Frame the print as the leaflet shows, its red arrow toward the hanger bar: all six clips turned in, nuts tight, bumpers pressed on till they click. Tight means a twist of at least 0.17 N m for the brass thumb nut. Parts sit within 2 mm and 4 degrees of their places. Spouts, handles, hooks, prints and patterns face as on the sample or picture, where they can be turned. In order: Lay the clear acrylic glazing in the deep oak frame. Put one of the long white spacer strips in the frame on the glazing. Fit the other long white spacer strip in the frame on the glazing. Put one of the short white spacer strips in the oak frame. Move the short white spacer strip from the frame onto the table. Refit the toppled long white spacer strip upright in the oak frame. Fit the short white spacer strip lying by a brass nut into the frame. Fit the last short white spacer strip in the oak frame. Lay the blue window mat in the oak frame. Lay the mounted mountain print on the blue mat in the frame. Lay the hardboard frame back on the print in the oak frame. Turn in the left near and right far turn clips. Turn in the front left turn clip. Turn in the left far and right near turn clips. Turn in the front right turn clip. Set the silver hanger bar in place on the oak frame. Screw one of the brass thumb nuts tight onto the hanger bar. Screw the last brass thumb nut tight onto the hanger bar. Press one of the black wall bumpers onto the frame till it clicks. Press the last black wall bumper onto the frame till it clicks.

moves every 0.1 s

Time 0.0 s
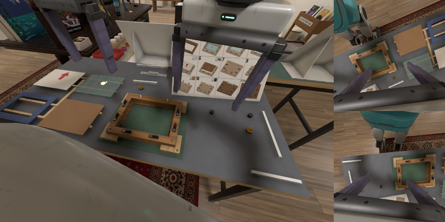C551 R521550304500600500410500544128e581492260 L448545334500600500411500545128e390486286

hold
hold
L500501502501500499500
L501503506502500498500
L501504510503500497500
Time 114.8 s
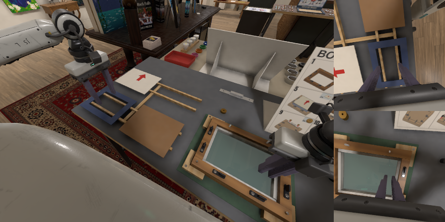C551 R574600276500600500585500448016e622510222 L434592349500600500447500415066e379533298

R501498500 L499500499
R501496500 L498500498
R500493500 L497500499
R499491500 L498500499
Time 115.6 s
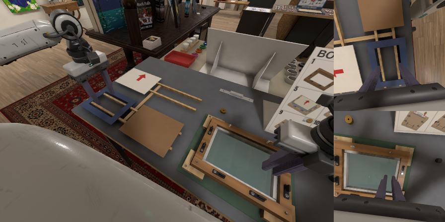C551 R574594276500600500585500448016e621507221 L433592348500600500447500415066e378533297

R499491501
R498491501
R498490501e497493500
R499490501e497493499
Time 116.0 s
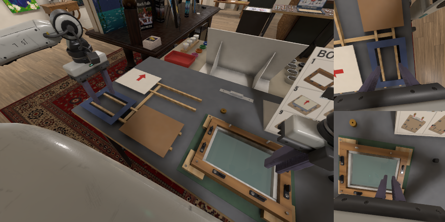C551 R573589276500600500585500448016e621505220 L433592348500600500447500415066e378533297

R499491500e498495499
R499492500
R499493501
R500495502
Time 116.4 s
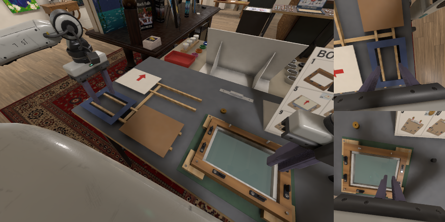C551 R573586277500600500585500448016e620504220 L433592349500600500447500415066e378533298

R507498506500501500500
R515499513500502500484
R525498522500503500500
R532497530500503500500
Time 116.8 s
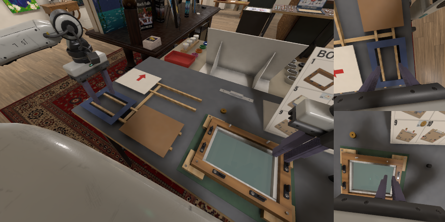C551 R581585284500600500583500445016e620505221 L433592349500600500447500415066e378533298

R536497534500503500500
R538498535500504499500e496502514
R537497535501504499500e495502516
R535497533501504499500e494502517
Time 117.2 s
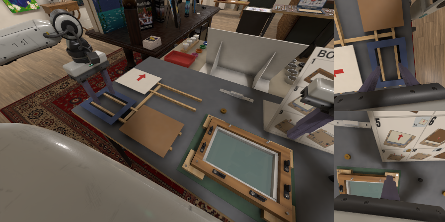C551 R598584299499600499580500440000e619506227 L433591348500600500447500415066e378533297

R528498525
R519499517501502499500
R509499509
hold
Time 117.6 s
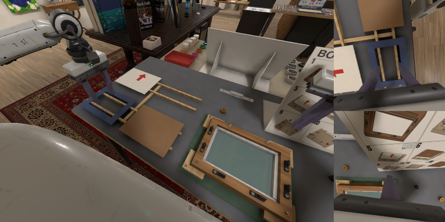C551 R605583305500600500578500438000e617507232 L433591348500600500447500415066e378533297

hold
hold
R500500500500500500500 L500501500
L500504500
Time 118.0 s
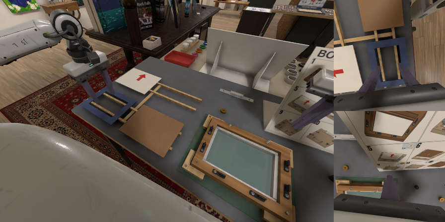C551 R605583305500600500578500438000e617507232 L433592349500600500447500415066e378533297

L500509500
L500513500
L500515500
L500516500
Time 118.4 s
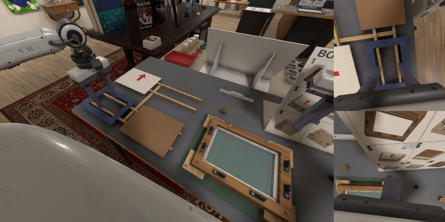C551 R605583305500600500579500438000e617507232 L433598349500600500447500415066e378534297

L500512500
L500506500500500500517
L500503500
hold
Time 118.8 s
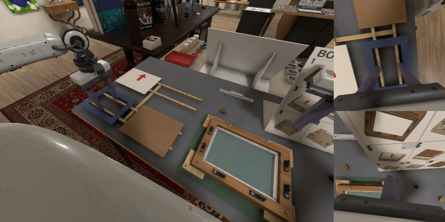C551 R605583306500600500579500438000e617507232 L433600349500600500447500415079e378534297

hold
hold
hold
L500494501
L500486500
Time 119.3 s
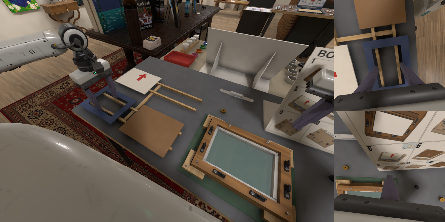C551 R605583305500600500579500438000e617507232 L433598349500600500447500415079e378534297

L502475499
L506469497
L519474491
L532484485
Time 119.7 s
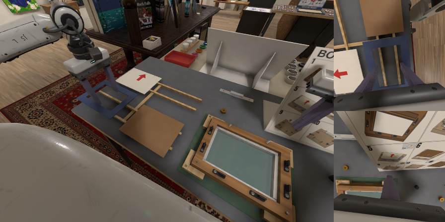C551 R605583306500600500579500438000e617507232 L439587346500600500447500415079e379533299

Re500500501 L543493479e515495520
L550498476
L552499475
R500500500 L552501474
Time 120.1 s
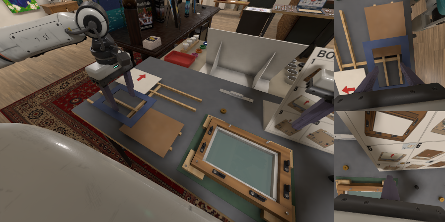C551 R605584306500600500579500438000e617507232 L460586335500600500447500415079e388532310

L552501474
L552500475
L551499475e545495527
L551500475e548492524
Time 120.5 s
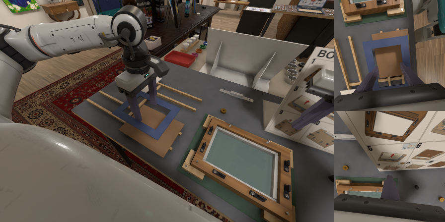C551 R604583305500600500579500438000e617507232 L483586324500600500447500415079e407530323

L552500475500499500500
L552500475
L552500475
L552500475
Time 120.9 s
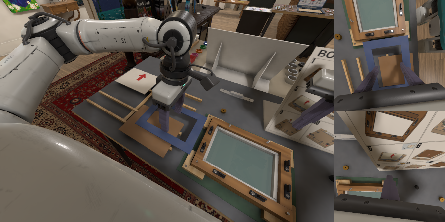C551 R605583306500600500579500438000e617507232 L507586312499600500448500415079e432528331

L552500474
L551500475
L551500475
L552500475
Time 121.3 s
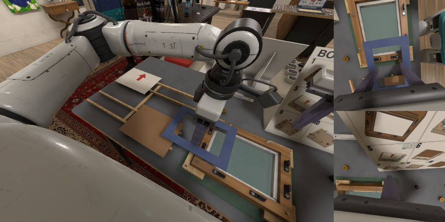C551 R605583306500600500579500438000e617507232 L529586301499600500448500415079e458527330

L553500475
L552500476
L549500477
L544501479
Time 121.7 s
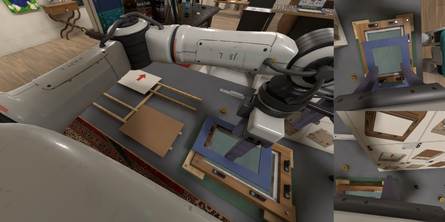C551 R604583306500600500579500438000e617507232 L551586290499600500448499415079e481526321

L531505486
L517509493
L506508498
L502506500
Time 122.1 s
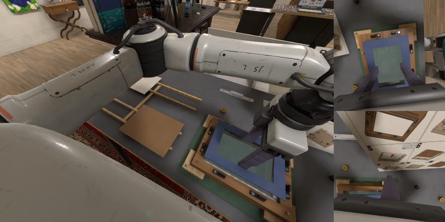C551 R604583306500600500579500438000e617507232 L558589286500600500448500415079e490527316

hold
hold
hold
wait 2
L500501500501500500500
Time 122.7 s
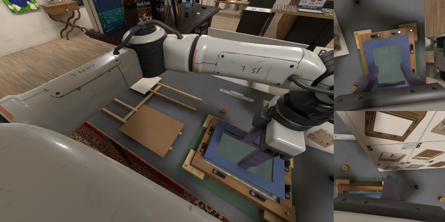C551 R604583306500600500579500438000e617507232 L558590286500600500448500415079e489528316

L500503501502500500500
L500505500503501500500
L500506500504501500500
L500507500504500500500
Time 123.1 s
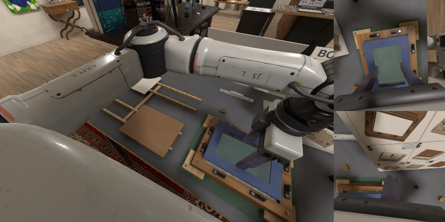C551 R605583305500600500579500438000e617507232 L558592287500600504447504415079e490528315

L500506500
L500505499
L501503497
L501503497498500500500
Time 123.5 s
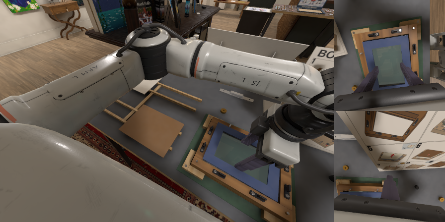C551 R605583305500600500579500438000e617507232 L558594286500600506447505415079e491528315

L501504498497500500500
L500505500496500500500
L500506501497500500500
L500505501498500500500
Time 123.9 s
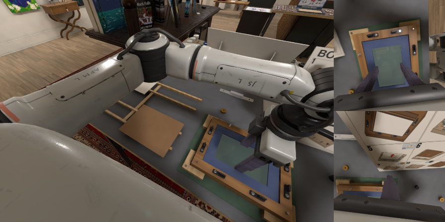C551 R605583306500600500579500438000e617507232 L559596286500600501447501415079e490531316

L500503501
L500501500
L499501500
hold
